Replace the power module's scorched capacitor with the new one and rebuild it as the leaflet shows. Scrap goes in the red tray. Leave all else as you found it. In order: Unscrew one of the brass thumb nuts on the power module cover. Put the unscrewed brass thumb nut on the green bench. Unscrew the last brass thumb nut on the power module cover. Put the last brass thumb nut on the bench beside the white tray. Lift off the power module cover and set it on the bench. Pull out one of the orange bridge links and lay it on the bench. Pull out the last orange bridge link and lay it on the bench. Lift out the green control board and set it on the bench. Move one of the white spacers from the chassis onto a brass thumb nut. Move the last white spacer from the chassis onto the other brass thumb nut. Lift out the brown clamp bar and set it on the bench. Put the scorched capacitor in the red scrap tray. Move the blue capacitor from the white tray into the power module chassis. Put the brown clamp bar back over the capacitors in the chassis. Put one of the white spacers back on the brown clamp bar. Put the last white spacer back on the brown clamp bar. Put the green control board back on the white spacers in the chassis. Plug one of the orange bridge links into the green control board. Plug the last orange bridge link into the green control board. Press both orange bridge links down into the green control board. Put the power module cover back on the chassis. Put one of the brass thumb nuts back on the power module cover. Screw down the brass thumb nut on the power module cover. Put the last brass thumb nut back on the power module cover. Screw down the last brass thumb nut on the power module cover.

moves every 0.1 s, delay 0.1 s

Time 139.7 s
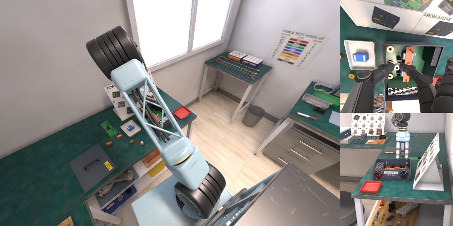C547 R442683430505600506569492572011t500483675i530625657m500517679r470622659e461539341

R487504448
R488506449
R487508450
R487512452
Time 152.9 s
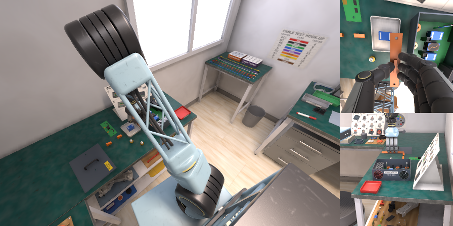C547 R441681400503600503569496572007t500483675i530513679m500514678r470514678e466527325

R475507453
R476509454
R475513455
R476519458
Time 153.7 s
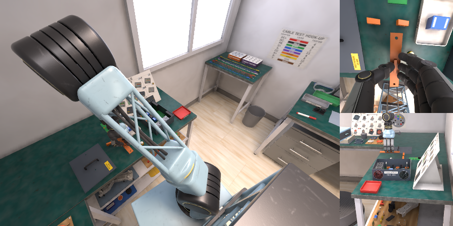C547 R422698363502600504569496572007t500483675i530513679m500514678r470514678e453531309

R496530492
R499522497
R500514499
R500506500
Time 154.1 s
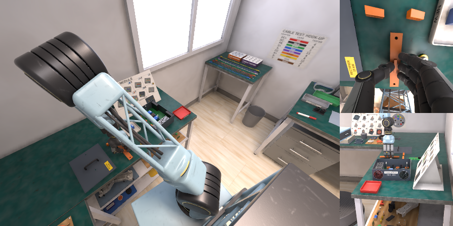C547 R420709361502600503569496572007t500483675i530513679m500514678r470514678e447537313

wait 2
Rt500521490i500488494m500489495r500489495
Rt500511495i500495496m500495497r500495497
R500500500501500500500t500500499i500502498m500502499r500502499
Rt500496501i500505500m500505500r500505500
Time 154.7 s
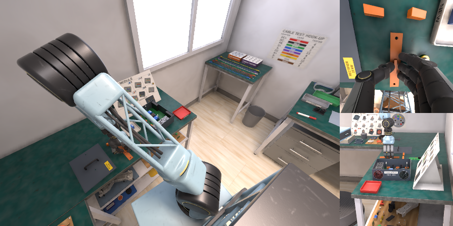C547 R420709361502600504569496572007t500484675i530515678m500515678r470515678e447537313

Rt500494501i500505500
hold
Rt500498500i500501500
hold
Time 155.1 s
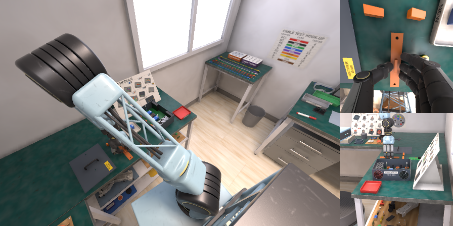C547 R420709361502600504569496572016t500479676i530519678m500519678r470519678e447537313

hold
R501489501t500496500i500504500m500504500r500504500
R501477503t500493500i500508500m500507500r500507500
R506467510t500490500i500511500m500510500r500510500
R512463520t500488500i500511500m500511500r500511500
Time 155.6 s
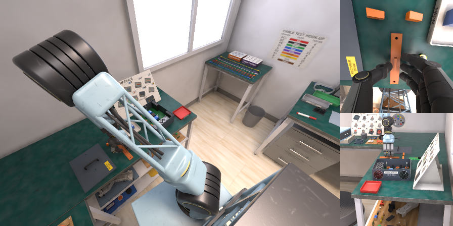C547 R421703362502600504569496573025t500475676i530523678m500523678r470523678e451532310

R518464531500500499500t500488500i500511500m500512500r500512500
R521469539t500487500i500512500m500512500r500512500
R523478545501500498500t500488500i500512500m500512500r500512500
R524485547t500490500i500509500m500509500r500509500
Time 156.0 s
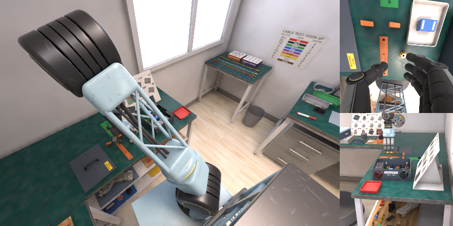C547 R428688376502600505569495572052t500461676i530537678m500537678r470537678e460526313

R525489548t500494500
R527491550501500499500
R527493549
R526496546501500499500
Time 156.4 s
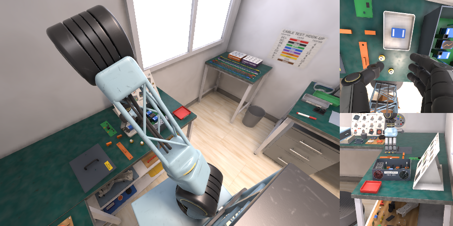C547 R439684396504600506569493572066t500454676i530544678m500544678r470544678e464528323

R526499546501500499500
R527501548501500499500
R527500548501500499500
R526497547501500499500
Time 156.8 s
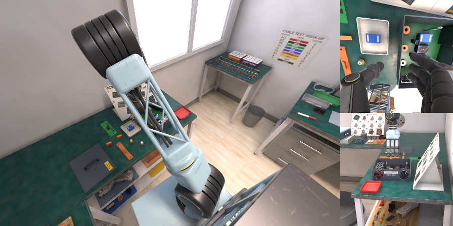C547 R450683417505600506568492572066t500454676i530544678m500544678r470544678e466532335

R523498543501500499500
R519500538
R515502528501500499500
R512501520
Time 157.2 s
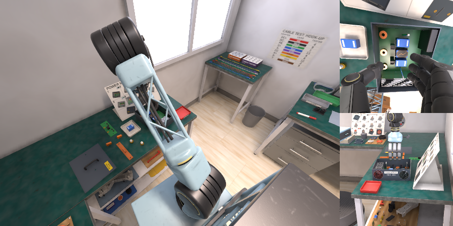C547 R459683434507600506568491572066t500454676i530544678m500544678r470544678e468537345

R506501510
hold
hold
hold
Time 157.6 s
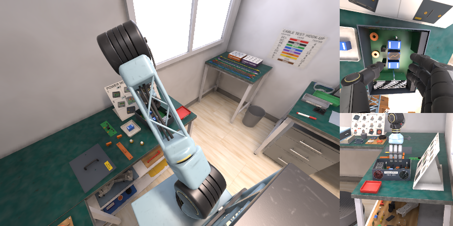C547 R462683438507600507568490572066t500454676i530544678m500544678r470544678e469538347

R501511500
R501524500
R500533500
R499534500501500500500
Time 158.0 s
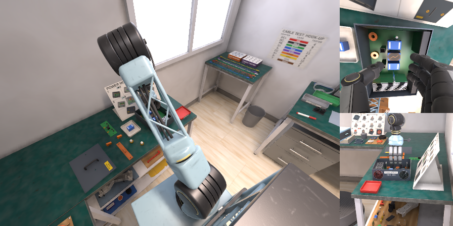C547 R462690438507599507568490572066t500454676i530544678m500544678r470544678e467542351

R498531499
R499527499
R499520499
R500514499
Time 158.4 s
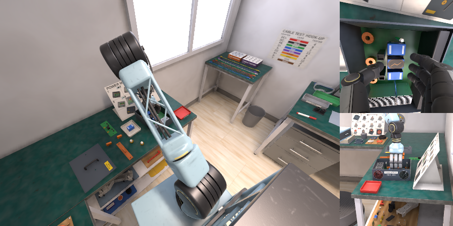C547 R461702438507599508568489572066t500454676i530544678m500544678r470544678e464547355

R500507500
R500502500
hold
hold
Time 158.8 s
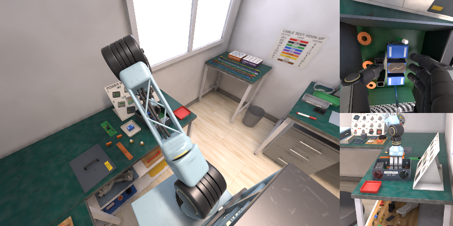C547 R461705438507599508568489572066t500454676i530544678m500544678r470544678e464549356

hold
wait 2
Rt500511500m500493501
hold
Rm500493501
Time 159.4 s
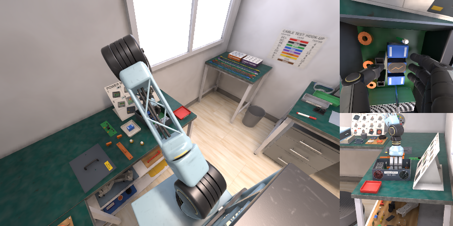C547 R461705438507599508568489572056t500460676i530544678m500539679r470544678e464549356

Rm500492500
Rm500492500
Rm500492500
Rt500502500m500491500
Rt500504500m500491499
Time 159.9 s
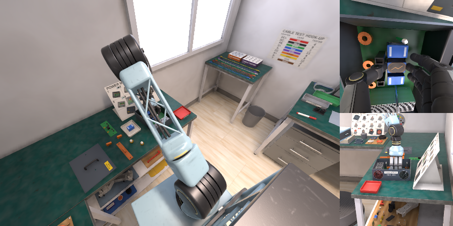C547 R461705438507599508568489572046t500464676i530544678m500533680r470544678e464549356

Rt500505500
Rt500506500
Rt500507499
Rt500507499
R500499500
R501493500
R502484500
R502472501
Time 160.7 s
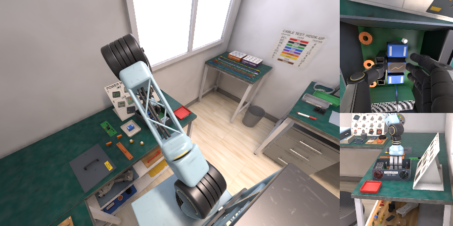C547 R461703438507599508568489572045t500465677i530544678m500534680r470544678e464549356

R502464501
R502460500
R503460500
R511467502
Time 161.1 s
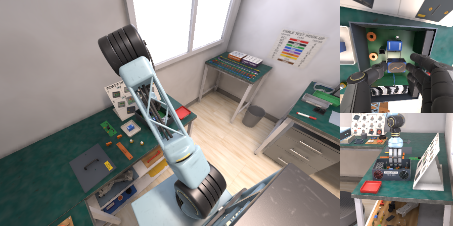C547 R462686438507599508568489572045t500465677i530544678m500534680r470544678e468539348

R522476503499501499500
R537487508499502499500
R548495512499502500500
R555501514499502500500
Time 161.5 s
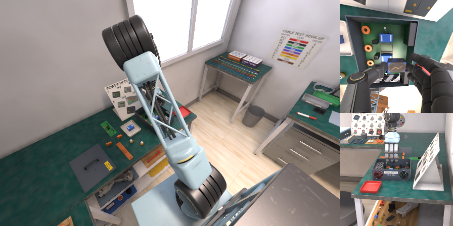C547 R477679441508599507570489571045t500465677i530544678m500534680r470544678e476535349

R558503513499503499500
R557507510499503499500
R555510509499502499500
R554515510500502499500
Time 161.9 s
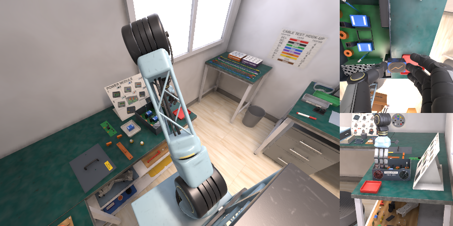C547 R501682446509599505572490569045t500465677i530544678m500534680r470544678e486536356

R550517511500502499500
R543519510500502499500
R535519510500502500500
R524516507500502500500
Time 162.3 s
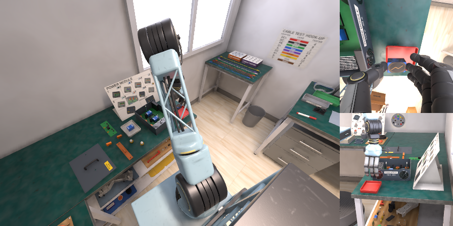C547 R519690451509599504574490567045t500465677i530544678m500534680r470544678e494541366

R516511504
R508505501
hold
R500500500
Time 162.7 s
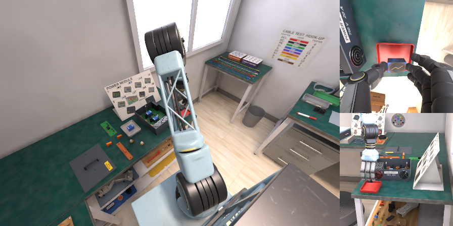C547 R524693452510599504575490566045t500465677i530544678m500534680r470544678e496543369

hold
R500501500
R500510499
R501520498
R501525498
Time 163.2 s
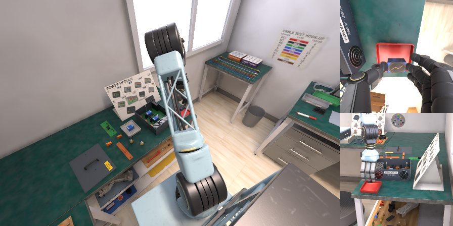C547 R524696452510599504575490566045t500465677i530544678m500534680r470544678e496546371

R501524498
R501518498
R501513498
hold
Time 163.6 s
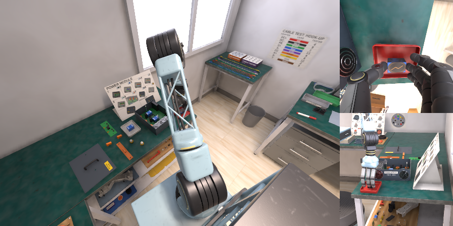C547 R525705451510599504575490566045t500465677i530544678m500534680r470544678e496550375

hold
R500501500
hold
Rt500486500m500509500
Rt500485500m500510500
Rt500484500m500511500
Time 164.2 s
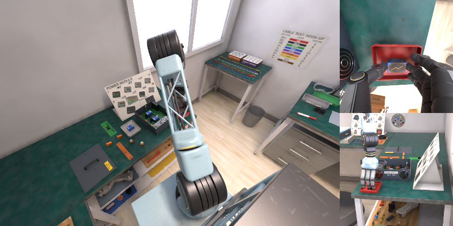C547 R525706451510599505575490566052t500461677i530544678m500537680r470544678e496550375

Rt500489499m500507499
Rt500497499m500502498
hold
Rt500503499m500499499
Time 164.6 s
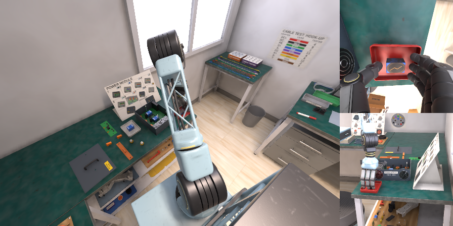C547 R525707451510599505575490566070t500451676i530544678m500544679r470544678e496550375

Rm500499500
Rt500502500
hold
Rm500501500
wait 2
R500490500t500503500i500497500m500497499r500497500
R499478499i500499500m500498499r500498500
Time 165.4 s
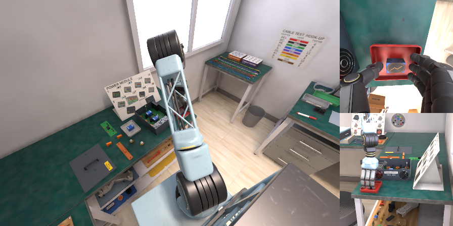C547 R525705451510599504575490566068t500453676i530543678m500544678r470544678e496549374

R495466497t500509499i500495499m500495499r500495499
R489460495t500502500i500498500m500498500r500499500
R478461490499499500500t500505500i500497500m500497500r500497500
R466467485498499499500t500499501i500501501m500500501r500501501
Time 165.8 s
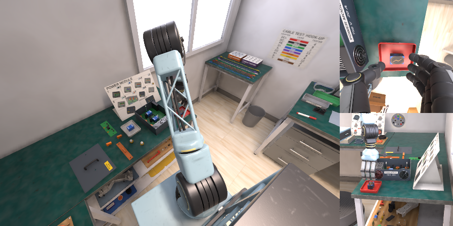C547 R521691449509599505575490566059t500458675i530540678m500541678r470541678e495542368

R456476482
R451483481i500501500m500501500r500501500
R450490479498499499500t500499500
R450494479e473496478
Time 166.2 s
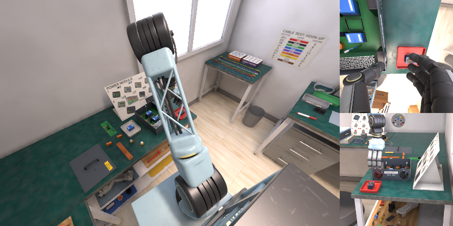C547 R500681440511599503574490567060t500458676i530541678m500541678r470541678e484534353

R449497480e473498480
R449498480499499500500
R451500480
R453502480498499499500
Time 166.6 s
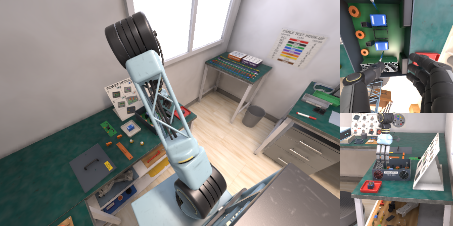C547 R479681431511599502573490568060t500457676i530541678m500541678r470541678e473534344

R452501480
R450501480
R450500480499499500500
R450499482
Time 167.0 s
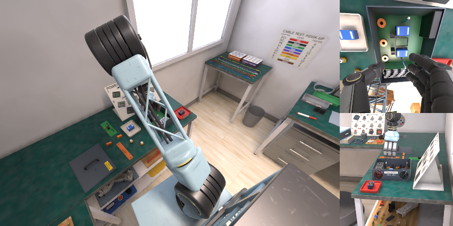C547 R458681422512599501572490569060t500457676i530541678m500541678r470541678e464535337

R449501482499499500500
R449504480
R450508481499499500500
R453511482
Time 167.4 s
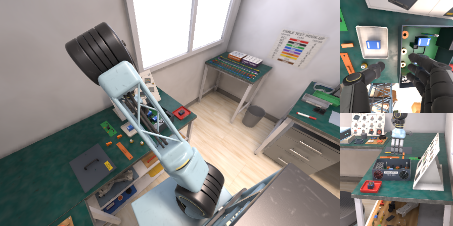C547 R436683414513599500571491570060t500457676i530541678m500541678r470541678e455538332

R460517486499500500500
R469522489499500500500
R481524493
R492521496500499500500
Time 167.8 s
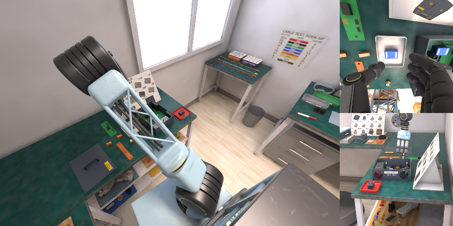C547 R423691409514599499571491570060t500457676i530541678m500541678r470541678e447545331

R498511498
R500504499
hold
hold
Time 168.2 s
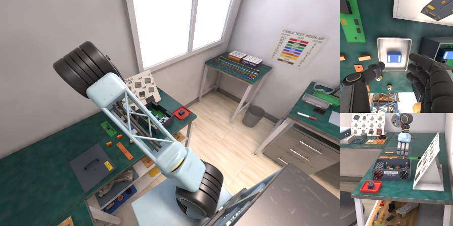C547 R422694408514599499570491570060t500457676i530541678m500541678r470541678e445547331

R500510500
R500520499
R500525499
R501522499
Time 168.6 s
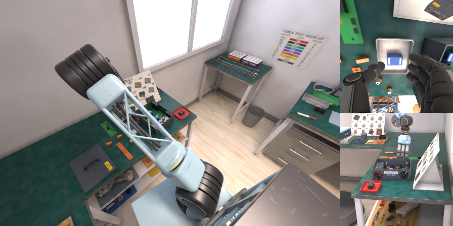C547 R422701408514599499570491570060t500457676i530541678m500541678r470541678e443550334

R500517500500500501500
R499512500
R500506500
hold
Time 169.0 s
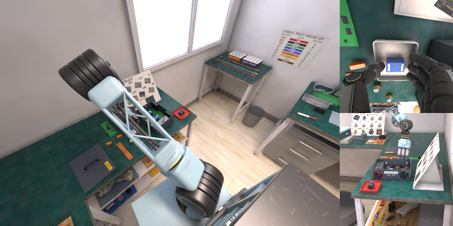C547 R422707408513599499570491570060t500458676i530541678m500541678r470541678e442553336

Rt500499500
hold
Rt500509500m500492500
Rt500503500m500494501
R500500500t500510500m500494501
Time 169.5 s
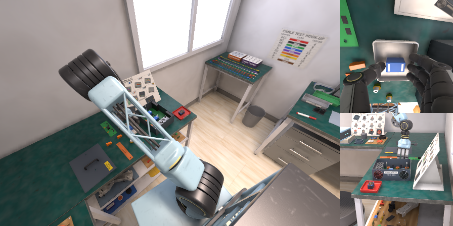C547 R422707408513599499570491570051t500462676i530541678m500536678r470541678e442553336

Rt500505500m500494501
Rt500503500m500493500
R500500500t500503500m500492500
Rt500503499m500492500
Rt500505499
